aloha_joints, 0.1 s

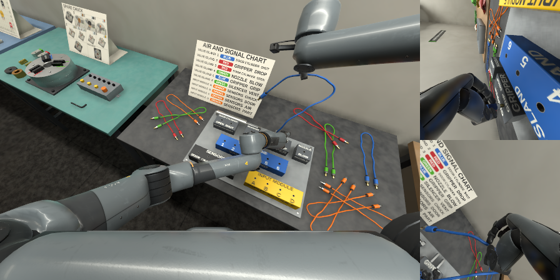R joints 116 76 -124 116 64 -70 82, 603 -314 365, -11 -32 -94, 93 -36 1, 0, tips 17 36 108, 24 53 110, 6 45 64, -14 43 56. L joints 39 -5 -72 58 1 -15 -21, 531 -288 91, 73 -24 -64, 25 97 -9, 7, tips 15 -33 124, 24 -57 123, 6 -54 123, -15 -78 121. Torso joints 773. Base. Head 0 57. Camera 119 1 714, 54 0 -84, 0 -100 0
[0.687, -0.090, -1.255, 1.009, 0.026, -0.267, -0.359, 0.07, 0.015, -0.033, 0.124, 0.024, -0.057, 0.123, 0.006, -0.054, 0.123, -0.015, -0.078, 0.121, 2.025, 1.322, -2.168, 2.017, 1.123, -1.226, 1.425, 0.00, 0.017, 0.036, 0.108, 0.024, 0.053, 0.110, 0.006, 0.045, 0.064, -0.014, 0.043, 0.056, 0.773, 0.000, 0.000, 0.000, -0.001, 0.999]

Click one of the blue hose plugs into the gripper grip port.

[0.685, -0.097, -1.253, 0.991, 0.023, -0.252, -0.361, 0.00, 0.019, -0.054, 0.118, 0.024, -0.047, 0.120, 0.006, -0.044, 0.117, -0.015, -0.078, 0.121, 2.023, 1.320, -2.168, 2.012, 1.124, -1.223, 1.422, 0.00, 0.018, 0.043, 0.104, 0.024, 0.046, 0.105, 0.006, 0.045, 0.064, -0.013, 0.042, 0.057, 0.773, 0.000, 0.000, 0.000, 0.000, 0.999]
